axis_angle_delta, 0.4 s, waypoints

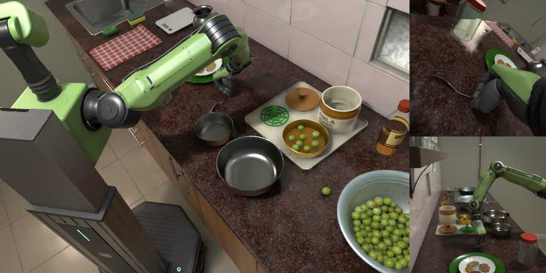R 474 -375 18, -3 -8 -100, 47 88 -9, 0, tips 15 28 124, 20 38 114, 5 41 111, -10 40 66. Base. Camera -472 -617 894, 61 24 -76, 20 -97 -15

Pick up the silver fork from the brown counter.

position: 0.2 -0.1 0.5; rotation: 0.60 0.41 0.69 0.7; gripper: 2.9; thumb: 0.0 -0.4 0.0; index: 0.3 3.1 1.1; middle: -0.1 2.8 1.3; ring: 0.0 0.0 0.0
base: 0.0 0.0 0.0
